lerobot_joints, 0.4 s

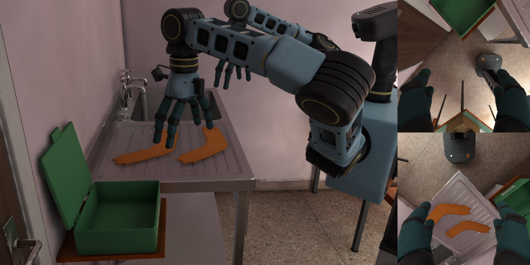R joints 126 -13 -92 33 120 -113 -38, 471 57 410, 0 0 -100, 0 100 0, 112, tips 19 -66 131, 19 66 131, -19 66 131, -19 -66 131. L joints 19 137 -6 96 -44 100 -90, 329 451 397, 0 0 -100, 0 -100 0, 112, tips 19 66 131, 19 -66 131, -19 -66 131, -19 66 131. Torso joints 700. Base. Camera -122 947 683, 59 -71 -40, -77 -64 1
{"right_j1.pos": 126.0, "right_j2.pos": -13.2, "right_j3.pos": -92.4, "right_j4.pos": 33.2, "right_j5.pos": 119.5, "right_j6.pos": -112.8, "right_j7.pos": -38.3, "right_grip.pos": 100, "right_thumb_x.pos": 18.6, "right_thumb_y.pos": -65.9, "right_thumb_z.pos": 131.1, "right_index_x.pos": 18.6, "right_index_y.pos": 65.7, "right_index_z.pos": 131.2, "right_middle_x.pos": -18.6, "right_middle_y.pos": 65.7, "right_middle_z.pos": 131.2, "right_ring_x.pos": -18.6, "right_ring_y.pos": -65.7, "right_ring_z.pos": 131.2, "left_j1.pos": 18.9, "left_j2.pos": 136.5, "left_j3.pos": -6.0, "left_j4.pos": 95.9, "left_j5.pos": -43.8, "left_j6.pos": 100.5, "left_j7.pos": -90.3, "left_grip.pos": 100, "left_thumb_x.pos": 18.6, "left_thumb_y.pos": 66.1, "left_thumb_z.pos": 131.0, "left_index_x.pos": 18.6, "left_index_y.pos": -66.1, "left_index_z.pos": 131.0, "left_middle_x.pos": -18.6, "left_middle_y.pos": -66.1, "left_middle_z.pos": 131.0, "left_ring_x.pos": -18.6, "left_ring_y.pos": 66.1, "left_ring_z.pos": 131.0, "t1.pos": 700.3, "forward.pos": 0.0, "left.pos": 0.0, "turn_left.pos": 0.0}

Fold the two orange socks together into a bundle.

{"right_j1.pos": 126.1, "right_j2.pos": -13.4, "right_j3.pos": -92.4, "right_j4.pos": 33.1, "right_j5.pos": 119.6, "right_j6.pos": -112.8, "right_j7.pos": -38.1, "right_grip.pos": 100, "right_thumb_x.pos": 18.6, "right_thumb_y.pos": -65.8, "right_thumb_z.pos": 131.2, "right_index_x.pos": 18.6, "right_index_y.pos": 65.7, "right_index_z.pos": 131.2, "right_middle_x.pos": -18.6, "right_middle_y.pos": 65.7, "right_middle_z.pos": 131.2, "right_ring_x.pos": -18.6, "right_ring_y.pos": -65.7, "right_ring_z.pos": 131.2, "left_j1.pos": 19.1, "left_j2.pos": 136.4, "left_j3.pos": -6.2, "left_j4.pos": 95.9, "left_j5.pos": -44.0, "left_j6.pos": 100.5, "left_j7.pos": -90.5, "left_grip.pos": 100, "left_thumb_x.pos": 18.6, "left_thumb_y.pos": 66.1, "left_thumb_z.pos": 131.0, "left_index_x.pos": 18.6, "left_index_y.pos": -66.1, "left_index_z.pos": 131.0, "left_middle_x.pos": -18.6, "left_middle_y.pos": -66.1, "left_middle_z.pos": 131.0, "left_ring_x.pos": -18.6, "left_ring_y.pos": 66.1, "left_ring_z.pos": 131.0, "t1.pos": 700.3, "forward.pos": 82.6, "left.pos": -92.6, "turn_left.pos": 3.7}
